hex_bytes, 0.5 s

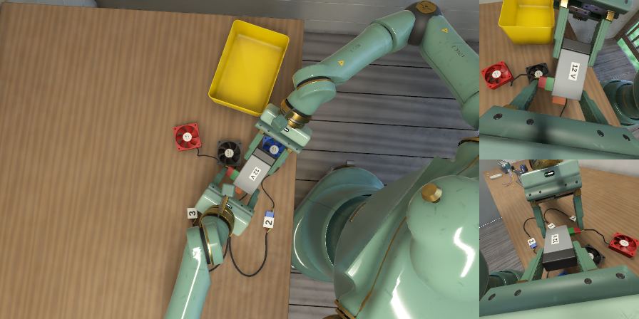R 40 940 72, -49 53 -69, -84 -8 54, 52. L -9 956 21, 30 77 57, 84 8 -54, 77. Camera 1041, -1 100 8, 100 1 0

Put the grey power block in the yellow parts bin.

8008008008008008009D27FD78E7F7800800800A94
